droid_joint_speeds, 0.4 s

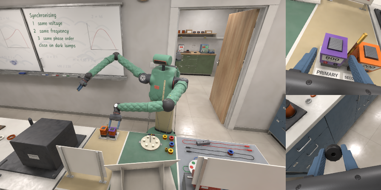R joints 27 121 -48 104 -95 24 37, 583 -910 244, 67 -32 -67, -43 -90 0, 35. L joints 91 1 -102 89 -143 93 107, 844 -230 88, 79 22 -57, 27 -96 0, 72. Torso joints 617. Base. Camera 1654 444 933, -81 -37 -45, -41 91 -1

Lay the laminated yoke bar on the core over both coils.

[0.51, -0.17, -0.26, -0.02, 0.89, 0.09, -1.48, 1.00, 0.18, 0.04, 0.15, 0.13, 0.16, 0.13, -0.09, 0.46, -0.001, 0.000, 0.000, 0.000]
